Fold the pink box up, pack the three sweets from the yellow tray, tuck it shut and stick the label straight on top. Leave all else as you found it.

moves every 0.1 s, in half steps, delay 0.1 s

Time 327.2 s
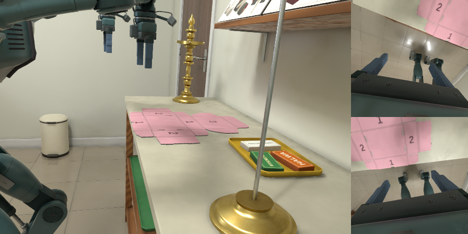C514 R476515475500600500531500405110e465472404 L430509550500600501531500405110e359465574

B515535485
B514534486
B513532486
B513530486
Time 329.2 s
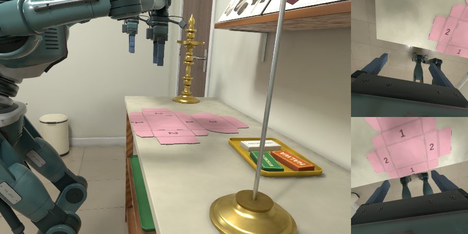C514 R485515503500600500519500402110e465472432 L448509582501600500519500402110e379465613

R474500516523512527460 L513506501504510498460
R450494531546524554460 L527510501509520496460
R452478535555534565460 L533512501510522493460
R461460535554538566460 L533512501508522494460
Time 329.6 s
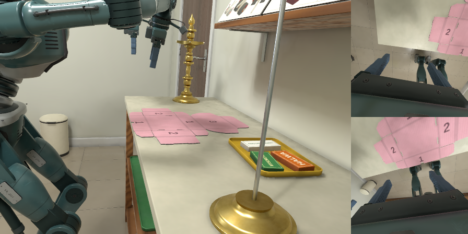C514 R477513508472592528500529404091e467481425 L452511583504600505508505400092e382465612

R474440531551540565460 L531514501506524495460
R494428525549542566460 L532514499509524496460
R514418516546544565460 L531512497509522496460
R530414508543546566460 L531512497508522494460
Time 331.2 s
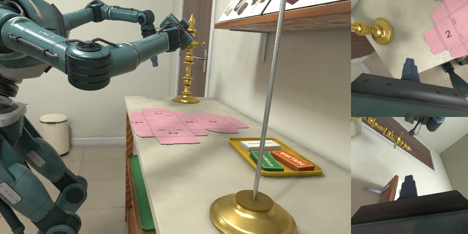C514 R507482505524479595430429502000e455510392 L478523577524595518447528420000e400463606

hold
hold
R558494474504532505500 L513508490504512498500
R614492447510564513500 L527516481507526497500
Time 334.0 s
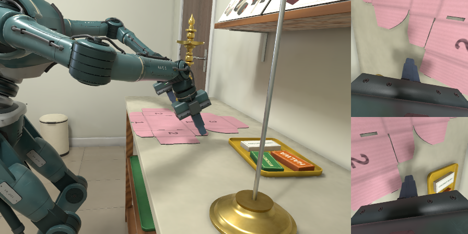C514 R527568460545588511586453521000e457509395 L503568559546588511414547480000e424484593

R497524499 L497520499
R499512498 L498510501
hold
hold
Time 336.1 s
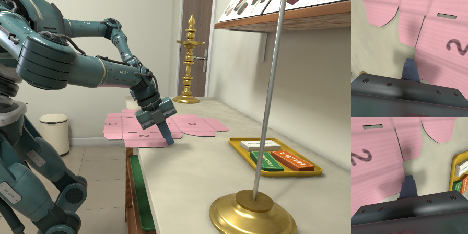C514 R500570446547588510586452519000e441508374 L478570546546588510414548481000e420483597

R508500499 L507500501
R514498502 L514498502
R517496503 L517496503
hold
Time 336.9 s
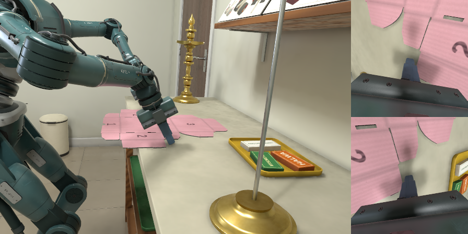C514 R501569445546588510586453519000e442508375 L480570546546588510414547481000e420483596

R503452521505500506540e513478505 L471450465494502505500
R490460546509498516540 L449458440491502509500e503472492
R476486570513496525540 L430482422488504512500
R473496582517494528540 L420494413486506513500
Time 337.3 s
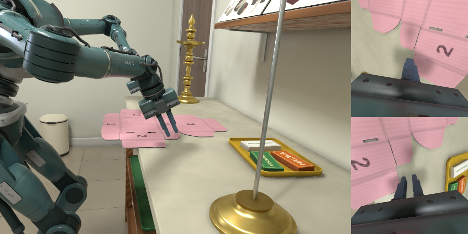C514 R500562453538591515590460518025e447505379 L471562536542591504411542480000e421478595

R471496581518494529540 L417496412485506511500
R471494581518494529540 L417498412486504513500e528506470
R472496580517496528540 L419502411486504513500e534508463
R473496582517496528534 L420512413486504513500e537522460
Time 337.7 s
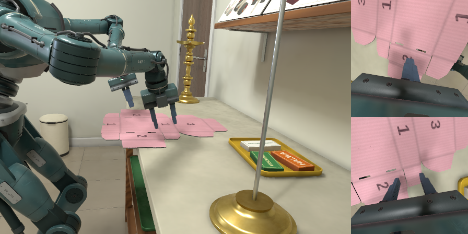C514 R494561470517594528596477518061e454508389 L453561517533594493407531480000e427480589

R471494581518494529500 L420522415486506513500e539536450
R471494581518494529500 L422528414485506511500e539546445
R474494575516496526500 L427526419485504511500e535548447
R484496547509498516500 L453516449491502509500e521530464
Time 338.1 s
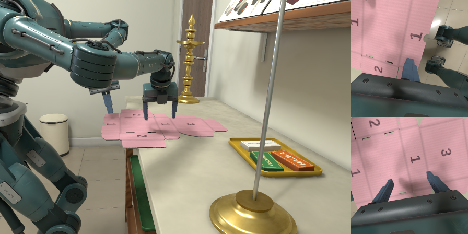C514 R488560488496591540598496519090e458512400 L436566499524595483404521480000e435489577

hold
hold
hold
hold
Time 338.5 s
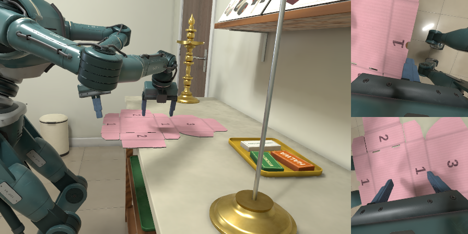C514 R487560492491590543598500520090e459512401 L432567495521596480404517480000e436490576

hold
L500500500
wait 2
R499518498 L504536498488504483500
R497534499 L505572498476510467500
R496542502 L508574499482510464500e462612537
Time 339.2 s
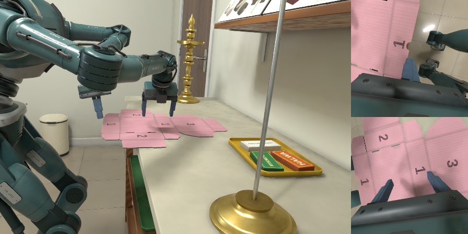C514 R487562491492590543598500520090e458514401 L432572494529592474405524481000e433499579

R499538503 L518552501497504469500e471592513
R500536500 L527538501507500471500e489560490
R500532500 L531532501509498472500e500540480
R497524499 L522512501503500481500e500518489
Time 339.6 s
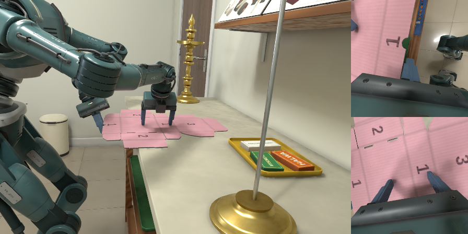C514 R487569492492590543598499520090e457516402 L437583494548582470412545483000e430514579

L505480498492504497500
R497524499 L496458500486506508500
R497524499498500501500 L496450500482508513500
L500448500481508515500
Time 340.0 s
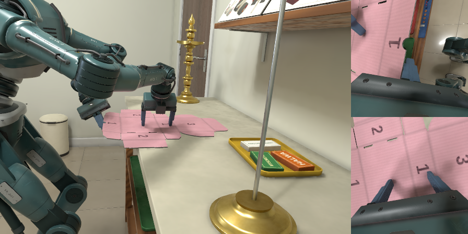C514 R487569492492590544598499520090e457517402 L437578494549580464413546483000e428509585

L506448499484506518500e490436535
L513448501488502518500e495432524
L521450504492500517500e497428519
L528454505495500513500
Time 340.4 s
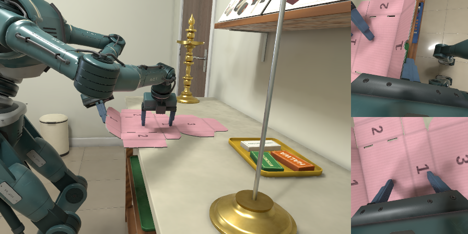C514 R487569492492589544598500519090e457517402 L438568494538581455407533482000e426496590

L537460505498500510500
L543466507501500506500
L548472509504498505500
L551480510506498504500
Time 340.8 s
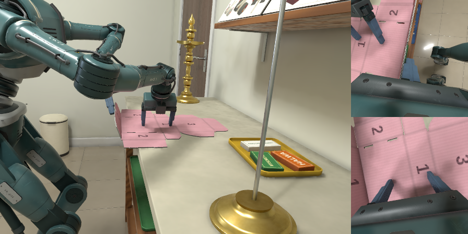C514 R487569492492589544598499519090e457517402 L446561496532583455405527482000e426485590

L553490511507498501500
L555502510507498501500e511474484
L555514510509496500500e515482480
L551526510509496500500e516498477
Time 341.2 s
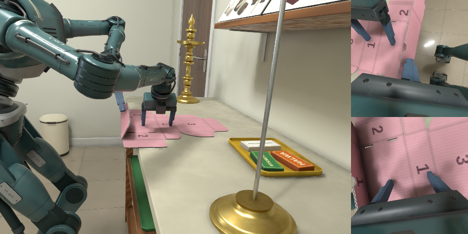C514 R487569492492589544598499519090e457516402 L455561497530586460405525482000e429480586

L542536510507498501500e515508480
L536534508506498499500
R496526500 L532532508
L527528507
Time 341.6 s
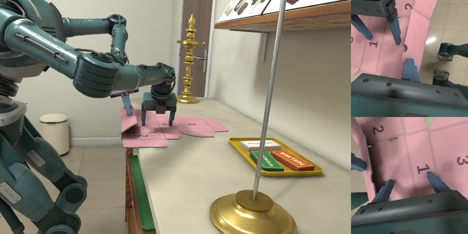C514 R487569492492590544598499519089e457516402 L459564498530588463405525482000e430480584

hold
hold
hold
hold
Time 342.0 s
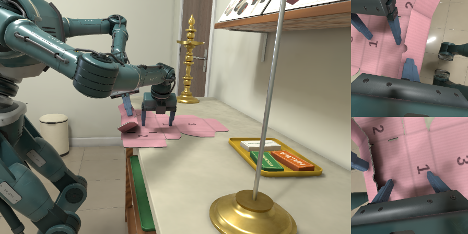C514 R487569492492590544598499519089e457517402 L460565498530588464405525482000e431480583

hold
hold
R496524500498498501460 L492476506494498496540
R496524500498498501460 L466432511486496498540
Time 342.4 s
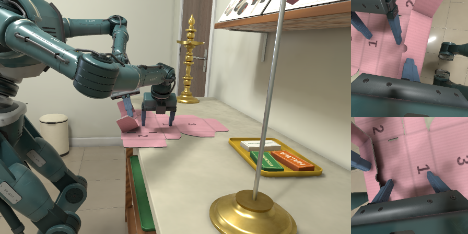C514 R487569492492589544598499519089e457517402 L460565498530588464405525482000e430480585

R497526497496500502460 L455412527481492502540
R497526497496500502467 L466416546476488506540
L484422566472482510534
R495522498 L501432581470476516500
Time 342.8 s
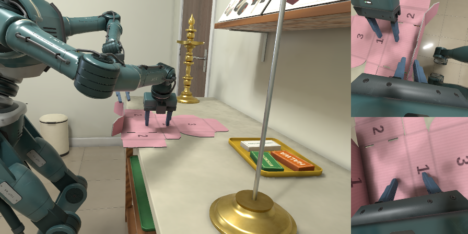C514 R487569492492589544598499519056e457516402 L452547506531583453406520472030e412473602

R496504495498500501500 L533462573467476519500
R491486484501500502500 L562490560461478522500
R476480452513500505500 L575502554461478522500
R459484418525500506500 L573502555461478522500
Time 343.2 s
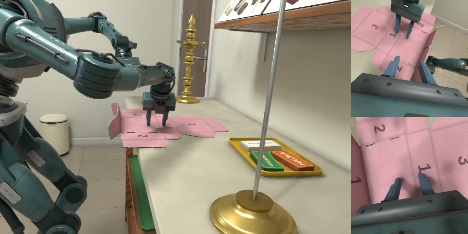C514 R485567490491589545598500520046e455516395 L462541522530573438412496453051e398480611

R448494398531502506500 L572502553461480522500
R447496401531502506500 L575502554461480522500
R455500415527500506500e421478411 L575502554461478522500
R465504432520500504500 L576502552461478522500
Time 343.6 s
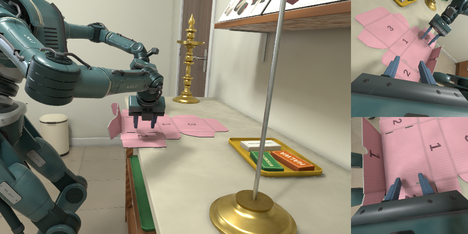C514 R474566469488577563598500518046e436514372 L478541533529559424423467445051e398492612

R481514462512500501500 L582506540460476524500e530560480
R492522488505500498500 L586510525460472529500e542566470
R498518501505500478500 L587516514461472531500e546572460
R497508499509500457500 L588516507462472532500e548572450
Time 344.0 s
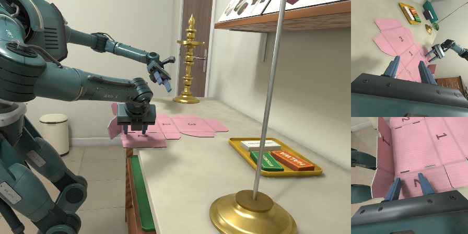C514 R471569462490572569598496518046e430512366 L496542541534541416443437446051e407506605

R497506499509500446500 L590516506460470533500e546570442
R497506499509500448500 L586516501461472531500e550564436
R499504498505500467500 L558512474467486519500e541558436
R500504500501500488500 L530504445471502504500e531554436
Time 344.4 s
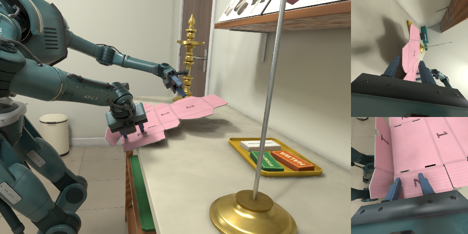C514 R470569462516565574590460517046e423509361 L514546541543525413470413460051e417520592

L517500431473508494500e529550432
L515500430473510493500e530544425
L514500433471510493500e537534416
L514502439472510495500e541518410
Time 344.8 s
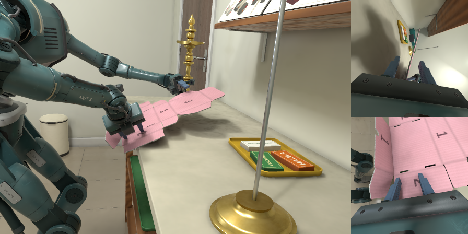C514 R470569462517565574589458517046e423509361 L517546527538504407466408482051e424529575

L509502461483506497500e528506439
L502500486495502498500e511502480
L500500500
hold
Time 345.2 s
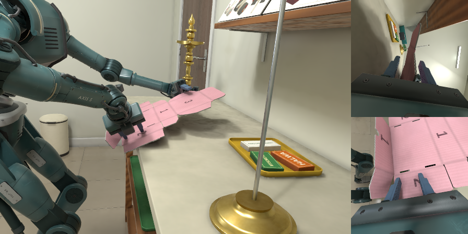C514 R470569462517565574589458517046e423509361 L518546520534494406464407493051e427530568

L502500499500500500460
L501500502500500500460
L500500500500500500460
L500500500500500500461
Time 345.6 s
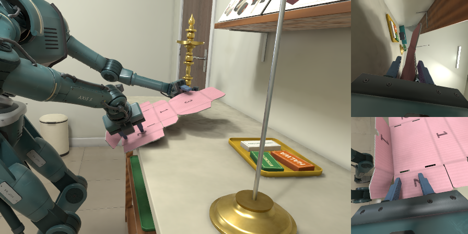C514 R470569462517565574589458517046e423509361 L519546520534494406464407493035e427530568

hold
hold
hold
hold
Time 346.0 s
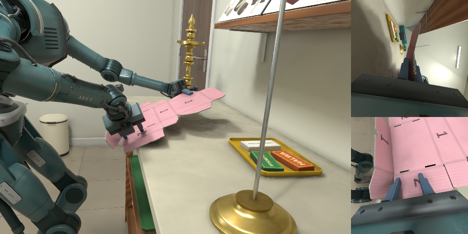C514 R470569462517565574589458517046e423509361 L519546520534494406464407493003e427530568

hold
hold
R504504500496500520500 L495496498503500483500
R504506500491500539500 L488490499506500464500
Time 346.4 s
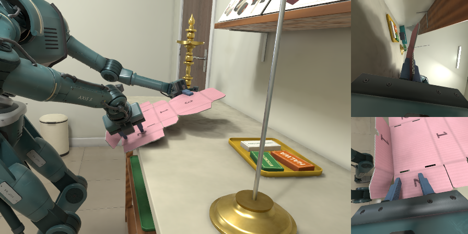C514 R470569462513567573591463517046e424510362 L518545520534493406460409492003e427530568

R504510500490500542500 L483490497507502457500
R504514500491500539500 L478488495507502457500
R504518500492500536500 L473490493508502459500
R503522501491500533500 L467488491507504457500
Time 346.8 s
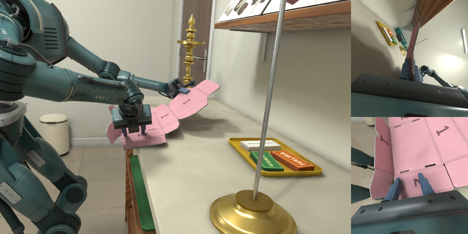C514 R471569462494571570598490519046e429513366 L514543519532489406433427486003e423534570

R502522499492500521500 L455476487507504451500
L440462483510504445500
L430460481511504442500
R500522500 L425468479511504442500
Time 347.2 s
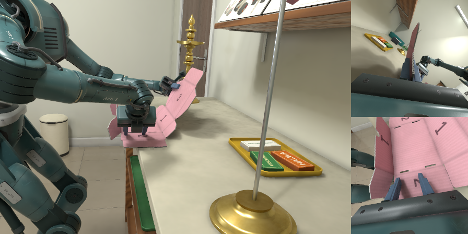C514 R471569462487571569598499519046e431514368 L502535517526484405410460482003e413541576

L420480479511504442500
L418488478511504442500
L418500478513504441500
L418510478513504441500
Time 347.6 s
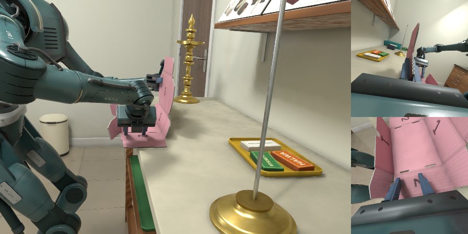C514 R471569462487571569598499519046e431514368 L485530514519483403402504480003e401548579

L419522479511506442500
L421532480511506442500e447524500
L424542481511504442500e446522498
L431550483510506445500e450522492
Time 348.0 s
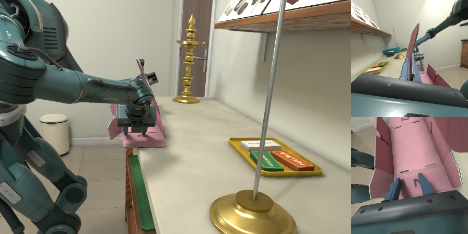C514 R471569462487571569598499519046e431514368 L468534511512485402414548482003e389553579

L446548487508506455500e460520489
L467540491505506472500e476514491
L508512499498506510500e509500496
R499522498496500502500 L547482507491502543500e537488503
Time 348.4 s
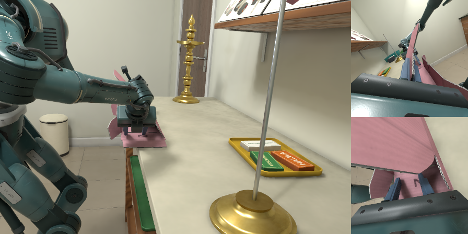C514 R471569462488571569598499518046e431514368 L460539509507487401425564486003e383556578

L567472512489500560500
L573478511488500562500
L576486512489500564500
L576492514489500564500
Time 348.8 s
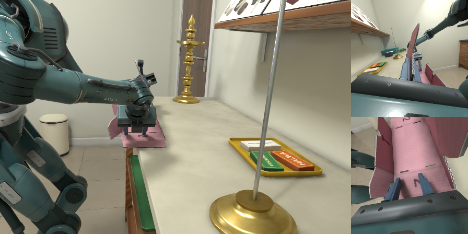C514 R471569462488571570598499518046e431514368 L474531512513483402405527483003e394551579

L576500512489498564500
R499522498 L568508511491498559500e540476502
L544518505497500538500e525484502
L519526498e509494500
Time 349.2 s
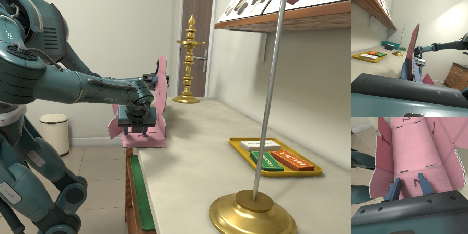C514 R471569462488571570598499518046e431514368 L487530514519482404402491482003e402547579

L506528493504500509500
hold
L502528495505500506500
hold
R499518498496500502490
R499504498
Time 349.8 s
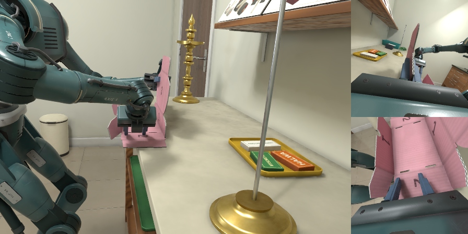C514 R471569462488571570598499518046e431514368 L487530514520482404402490482003e403547579

R498484496494500501500
R495458485483498497500 L501528493
R496436467473500494500
R493428455464500494500
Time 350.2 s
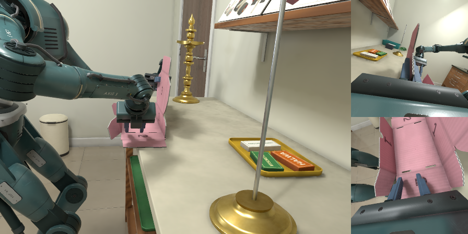C514 R470562460488576563598499519036e431509366 L487530514520482404402490482002e403547579

R488428448457500493500
R473440440449500490500
R461454437448500491500
R472476458466500493500
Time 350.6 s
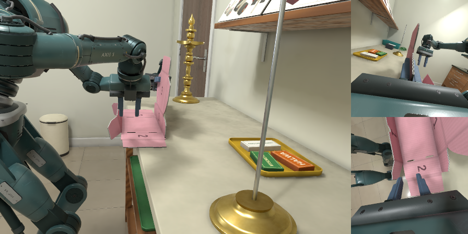C514 R465548448494593535598499518036e431501364 L487530514520482404402490482002e403547579

R491494484
R499502498496498502500
hold
R503502501501500502500
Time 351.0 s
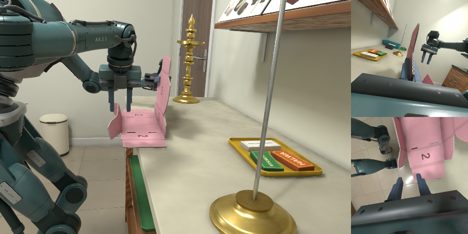C514 R462546444496597525598499518036e431500364 L487530514520482404402490482002e403547579

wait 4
R503502501
hold
R501502502
hold
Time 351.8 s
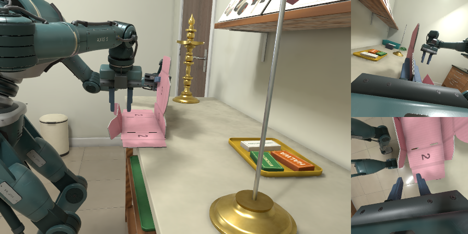C514 R462546445496597525598500518036e431500364 L487530514520482404402490482002e403547579

hold
hold
R459510516498500510500e505500502
R416518533497500517500e513506510
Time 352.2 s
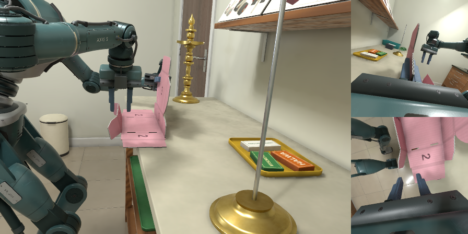C514 R459547446493597525598502518036e432500365 L487530514520482404402490482002e403547579

R400524540497500517500e518514516
R407532537497502517500
R443562530
R480588520501500497500
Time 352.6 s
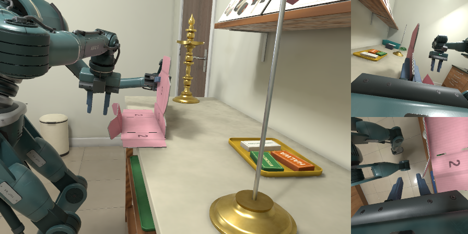C514 R441555454483596523598513517036e436505368 L487530514520482404402490482002e403547579

R516578506504500480500
R540552495508500468500
R555534491509500461500
R560524493509500461500
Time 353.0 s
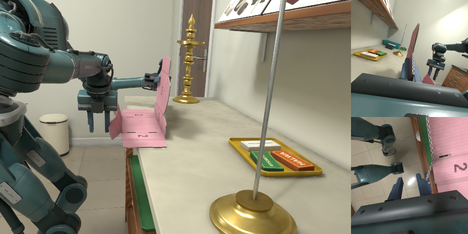C514 R447568454503596527598492517036e431508366 L487530514520482404402490482002e403547579

R562516501505500472500
R557506510
R546498523500500504500
R534490533497500517500
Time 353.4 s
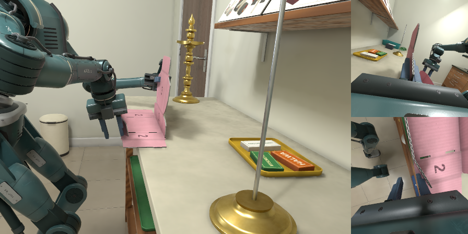C514 R458569456514595529597481517036e433510368 L487530514520482404402490481002e403547579

R519484542495500524500
R506482548496500521500
R497486552498500514500e547508551
R493490553498500510500
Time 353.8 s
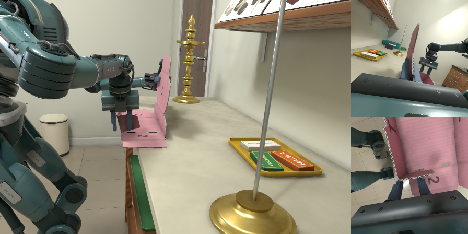C514 R460566466500597526598496517036e444513379 L487530514520482404402490481002e403547579

R491494552499500507500
R491494552500500504500
R495496533499500503500
R500500511
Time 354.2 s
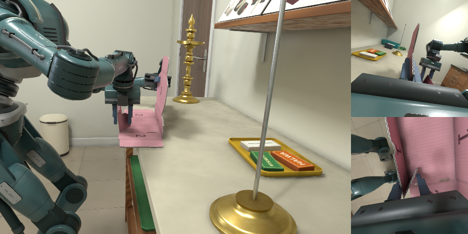C514 R458564476496597525598500518036e451515388 L487530514519483403402490483003e403547579

hold
hold
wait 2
R503502497
hold
